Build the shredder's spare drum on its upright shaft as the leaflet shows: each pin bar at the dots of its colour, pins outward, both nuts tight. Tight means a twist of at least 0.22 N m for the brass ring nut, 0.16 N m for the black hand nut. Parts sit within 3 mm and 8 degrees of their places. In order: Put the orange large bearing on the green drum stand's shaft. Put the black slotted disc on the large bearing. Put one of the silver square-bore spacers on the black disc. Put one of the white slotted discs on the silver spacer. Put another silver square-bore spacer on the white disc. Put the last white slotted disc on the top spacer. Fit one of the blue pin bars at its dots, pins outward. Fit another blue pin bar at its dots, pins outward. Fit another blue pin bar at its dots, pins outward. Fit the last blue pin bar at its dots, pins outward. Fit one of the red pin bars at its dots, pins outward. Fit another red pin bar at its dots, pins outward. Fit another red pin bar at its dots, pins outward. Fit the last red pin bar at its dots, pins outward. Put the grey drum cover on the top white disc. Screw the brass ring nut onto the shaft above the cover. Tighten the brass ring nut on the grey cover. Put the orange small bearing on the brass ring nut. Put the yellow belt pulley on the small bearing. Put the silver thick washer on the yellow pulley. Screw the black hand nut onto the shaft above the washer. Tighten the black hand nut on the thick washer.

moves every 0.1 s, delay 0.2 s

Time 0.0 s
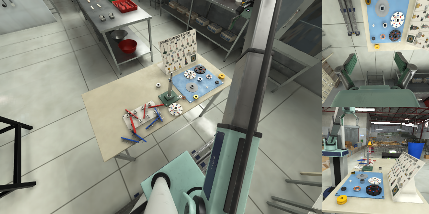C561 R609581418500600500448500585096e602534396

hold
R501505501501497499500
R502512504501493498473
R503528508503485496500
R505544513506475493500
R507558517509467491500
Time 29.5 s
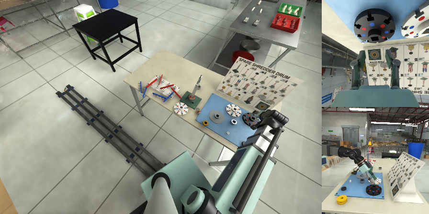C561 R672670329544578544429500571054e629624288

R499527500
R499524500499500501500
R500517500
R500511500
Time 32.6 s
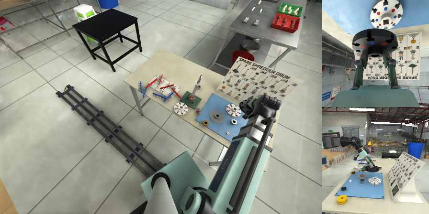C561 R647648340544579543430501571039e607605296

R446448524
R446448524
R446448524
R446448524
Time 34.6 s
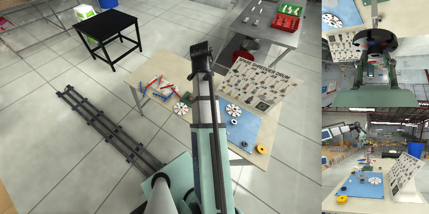C561 R563609377544579543430500571039e538573329

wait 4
R499504500
R499510500
R499523500501500500500
R500533500
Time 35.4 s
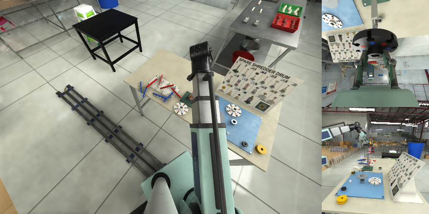C561 R563610377544579543429500571039e538573329

R500536500
R500533500
R500527500
R500522499
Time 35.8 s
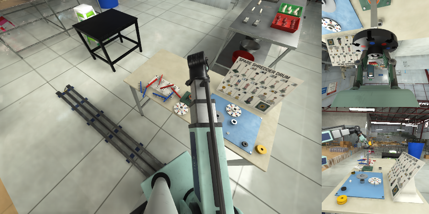C561 R563621377544579544430500571039e538582328

R500519499
R500517499
R499519500
R499523500
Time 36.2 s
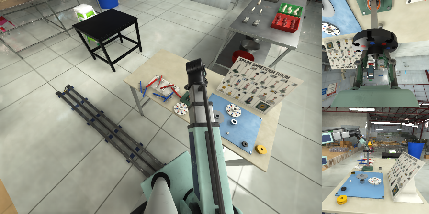C561 R563629377544579544430500571039e538589327

R499533500
R500543500
R500550500
R500553500
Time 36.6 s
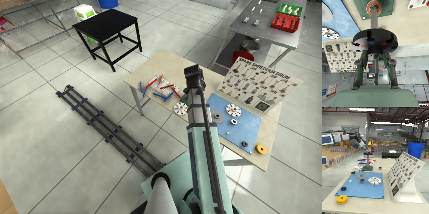C561 R563639377544579544430500571039e538596327

R500555500
R500554500
R500548500
R499538500
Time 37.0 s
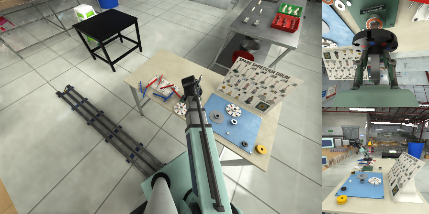C561 R563657377544579544430500571040e538611327

R500525499
R500514499
R500506500
R500502500500500500512
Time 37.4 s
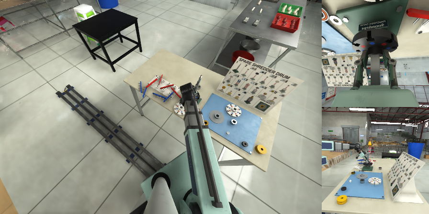C561 R563670377544579544429500571039e538623327

hold
hold
hold
hold
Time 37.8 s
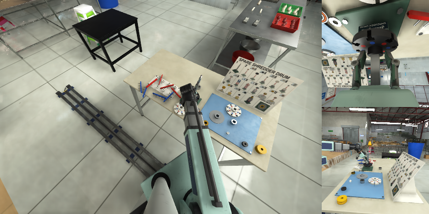C561 R563671377544579544429500571052e538624327

hold
R497495497
R494489492499499500503
R493483483499495500500
R497482473499489501500
R509486462498478501500
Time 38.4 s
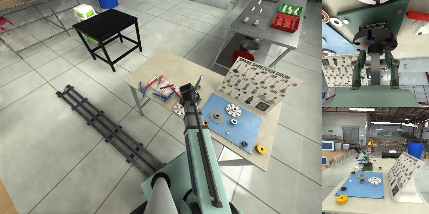C561 R562669376544579544429500571052e538623326

R522493459497470501500
R536496474499469499500
R547495497503474498500
R555493520506480497500
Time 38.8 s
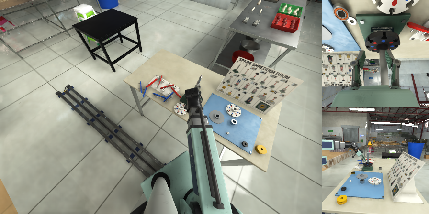C561 R564665365533580550416501554055e545618311

R560492533507484497500
R562492539508486497500
R561492541508487497500
R553495541507487498500
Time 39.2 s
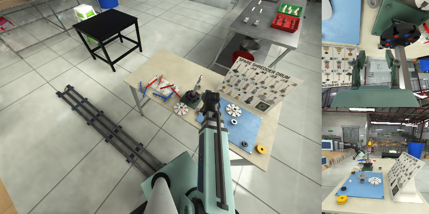C561 R581663368519577561404501529055e565618309

R543498541505487498500
R526505542503488499500
R509511543501488499500
R489518544497488500500
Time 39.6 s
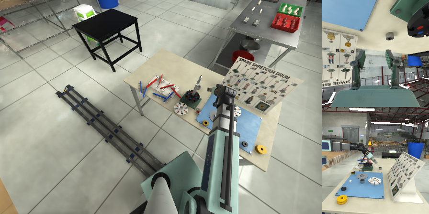C561 R600661382510571569401501513055e585619319

R473523544495488501500
R461526543493488501500
R458527540492489501500
R464522532493492501500
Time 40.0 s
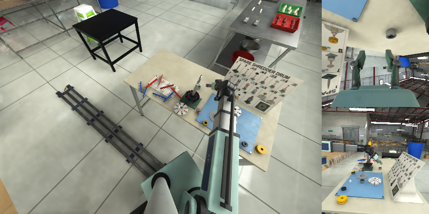C561 R599666397500573569400501499055e590623335

R474516523495494501500
R486508512
hold
R498501501
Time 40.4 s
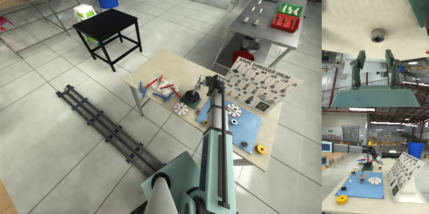C561 R587674409493578562401500488055e584628350

hold
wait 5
R500504500
R500509500
R501518500500500499500
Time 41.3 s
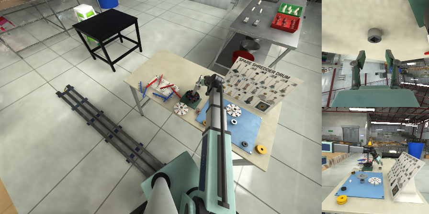C561 R585675410491578561401499487055e583628351

R501525500
R501527500
R500524500
R500517500
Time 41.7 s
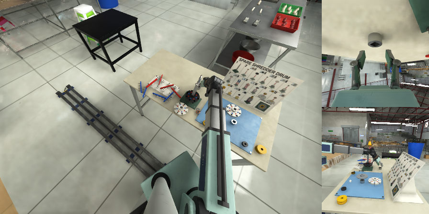C561 R585680410492578561401500487055e583633352

R500511500499501500500
hold
R500502500
R500501500500500500500
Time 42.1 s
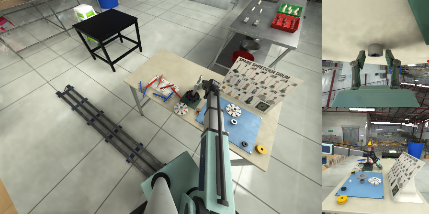C561 R586687410492579561401500487055e583638352

hold
R500500500500500500460
R500500500500500500460
R500500500500500500460
hold
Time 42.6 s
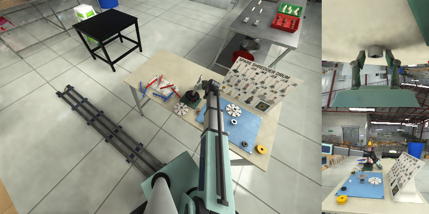C561 R585687410492579561401500487055e583639352

R500500500500500500460
hold
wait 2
R500494500
R500487500
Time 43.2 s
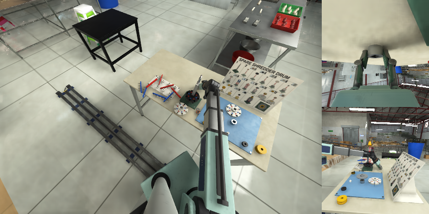C561 R585687410492579561401500487040e583639352

R500474499
R499462496
R497450491
R494441485
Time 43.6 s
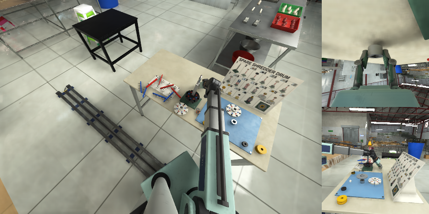C561 R585682410492579561401500487040e583635352

R492435481
R491432479
R492431478
R492431477
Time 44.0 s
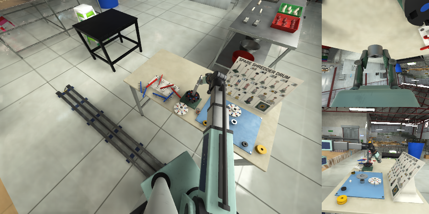C561 R583662405493579561401500487040e581619347

R491431477
R491430478
R491431478
R491431478
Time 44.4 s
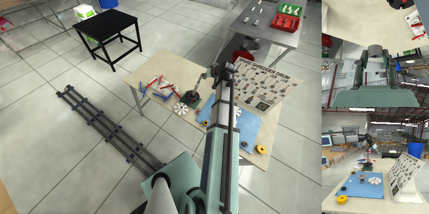C561 R580638397493579561401500487040e578599340

R490433477
R488438476
R479457474501499500500
R471479471
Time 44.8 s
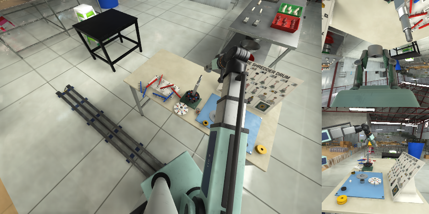C561 R577614389493579561401500488040e575579333

R465503472
R467516475500499500500
R477520484
R489516492
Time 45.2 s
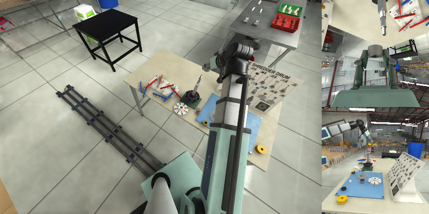C561 R568607380492579561401501487040e568571323

R497509498
hold
hold
hold
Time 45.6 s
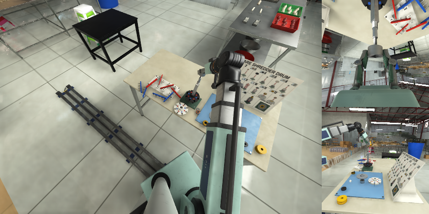C561 R563612377492579561401501486040e563576319

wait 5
R500505499
R499512499500499501500
R499525499
R500534500
R500536500
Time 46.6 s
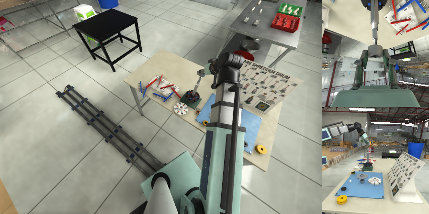C561 R563614377491579561401500486040e563578319

R500532500
R500526499
R500522499
R500519499
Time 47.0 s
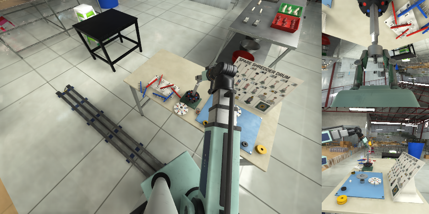C561 R563626377490579561401500485040e564587318

R500518500
R500520500
R500525500
R500535500
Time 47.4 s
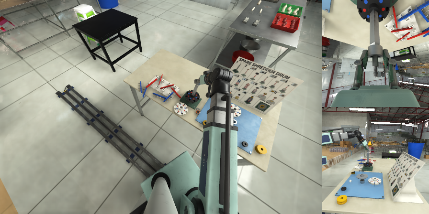C561 R563633377491579561401500485040e563593318

R500545500
R500552500
R500554500
R500548500
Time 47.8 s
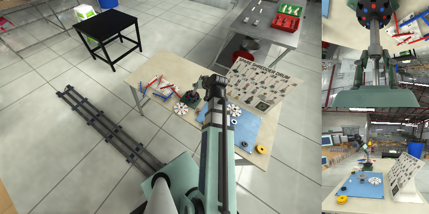C561 R563645377490579561401500485040e563603318

R500539499
R500525499
R500515499
hold
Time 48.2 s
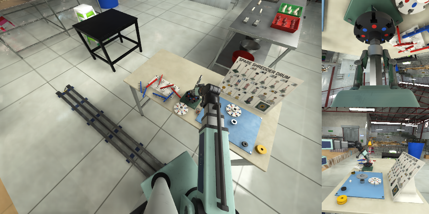C561 R563662377490578561401500485040e563617317

R500502500499500500512
hold
hold
hold
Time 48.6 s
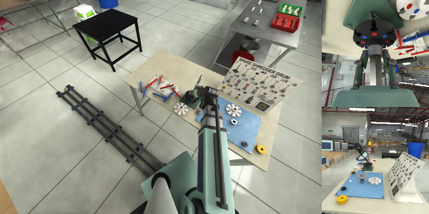C561 R563665377491579561401500485040e563620317

hold
hold
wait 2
R500495495
R500489490500501500503
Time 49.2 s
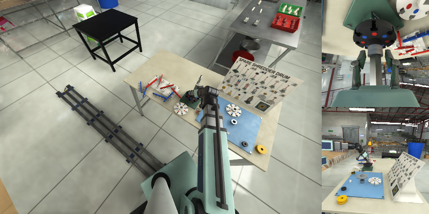C561 R563665377491579560401500485052e563620318

R495486481500507500500
R487489475500514500500
R476501472500524499500
R467513472500532499500
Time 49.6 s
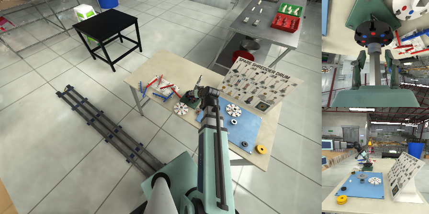C561 R562662373493579561401499490054e562617315

R462520472501536500500
R460522473501538500500
R461521473501538500500
R467517478501532500500
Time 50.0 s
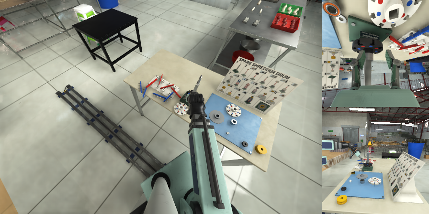C561 R551666363516579559403500526055e545619305

R476513483501525500500
R487507490501515500500
R494504495
hold
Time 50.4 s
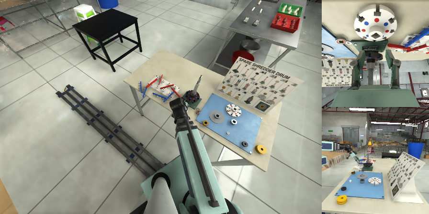C561 R541672355536578550419500558055e525625302

hold
hold
hold
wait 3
R500504500
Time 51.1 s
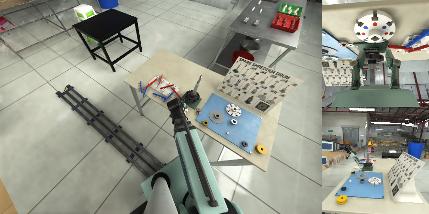C561 R540673355538578549421500561055e523626302

R500510501
R500519501499500500500
R500525501
R500526501
R500523500
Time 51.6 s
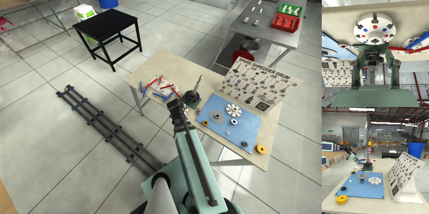C561 R540676355538578549421500561055e523628303

R500517500
R500511500
R500506500
hold
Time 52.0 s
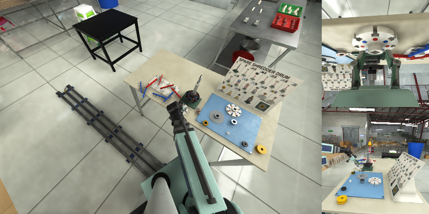C561 R540684355538579549421500561055e523634303

hold
R500500500500500500460
R500500500500500500460
R500500500500500500460
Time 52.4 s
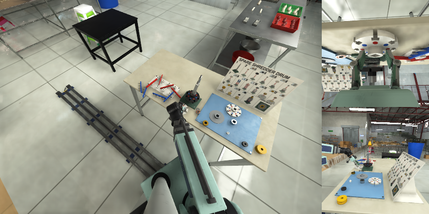C561 R540685355538579549421500561055e523636303

R500500500500500500460
R500500500500500500490
R500500500500500500490
R500500500500500500490
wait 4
R500494500
R500487500
R500473500
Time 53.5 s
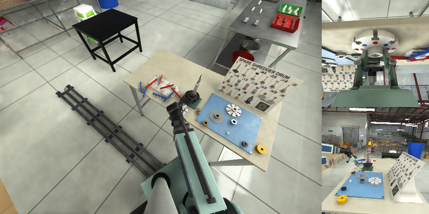C561 R540685355538579549421500561040e523636303

R501461501
R503446503500502500500
R505437504500504500500
R506430506500505500500
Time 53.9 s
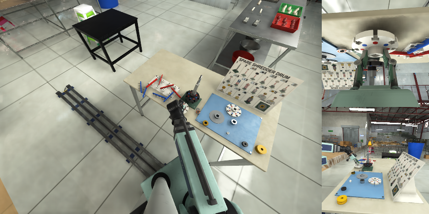C561 R540678355538579548421500561040e523629303

R507427506500506500500
R507426507500506500500
R507426507501507499500
R507426507501506499500
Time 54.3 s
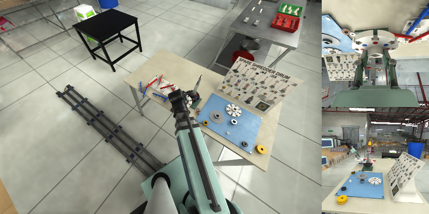C561 R541655357540580546424500565040e523611306

R507425507501506499500
R507425507500506499500
R508427508500508499500
R512437512500511499500
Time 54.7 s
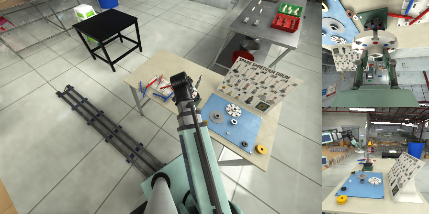C561 R544629359543579543429500570040e523590310

R519450518500517500500
R529472528500525500500
R537492535500532500500
R538508537500534499500
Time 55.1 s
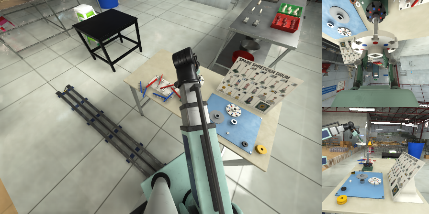C561 R548607363548579537438500579040e524571319

R534517533500531499500
R522517522500521499500
R511515510
hold
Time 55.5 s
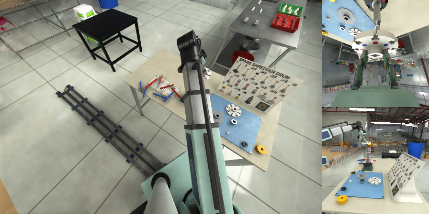C561 R560607374559579517472500596040e529570341

hold
R500501500
hold
hold
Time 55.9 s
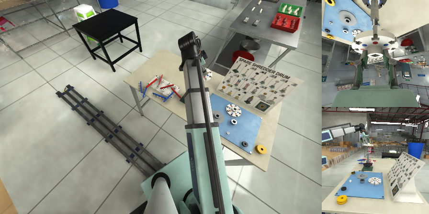C561 R563610377560579511481501598040e530573347

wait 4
R500506500501501500500
R499515500
R499527500
R499535500
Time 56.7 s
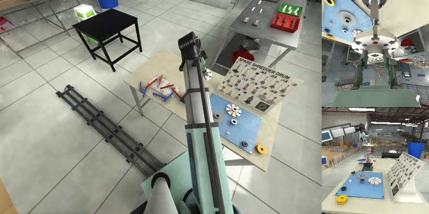C561 R563611377560579511481500598040e530573347

R500536500
R500531500
R500526500
R500522500
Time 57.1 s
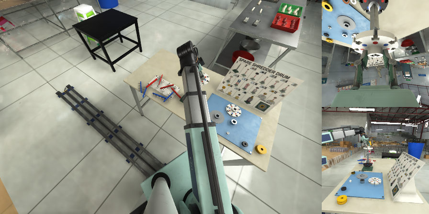C561 R563622377561579511482500598040e530583346

R500520500
R500518500
R499524499
R499531500
